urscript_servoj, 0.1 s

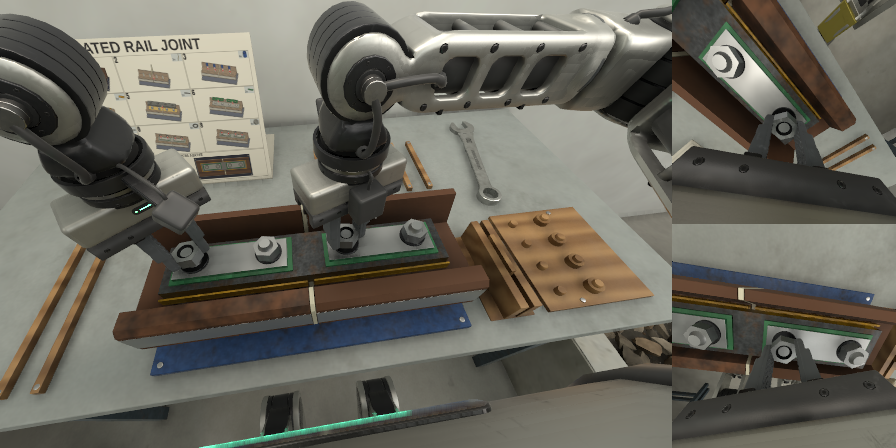R joints 92 27 -85 123 -85 94 75, 312 -52 160, 0 0 -100, 36 -93 0, 29. L joints 103 50 -96 133 -81 87 -62, 312 158 160, 1 0 -100, -59 81 0, 29. Torso joints 380. Base. Head -8 53. Camera 113 -10 445, 60 -8 -79, -14 -99 0
servoj([1.6029, 0.4724, -1.4756, 2.1481, -1.4861, 1.6471, 1.3075]) # right
rq_move(187) # right
servoj([1.8054, 0.8810, -1.6816, 2.3164, -1.4191, 1.5239, -1.0830]) # left
rq_move(187) # left
set_torso([0.380])
set_base([0.000, 0.000, 0.0000])
set_head([-0.1399, 0.9187])

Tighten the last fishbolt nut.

servoj([1.6477, 0.4755, -1.5127, 2.1443, -1.4622, 1.6120, 1.7682]) # right
rq_move(254) # right
servoj([1.7926, 0.8820, -1.6608, 2.3134, -1.4104, 1.5390, -1.5508]) # left
rq_move(254) # left
set_torso([0.377])
set_base([0.000, 0.000, 0.0001])
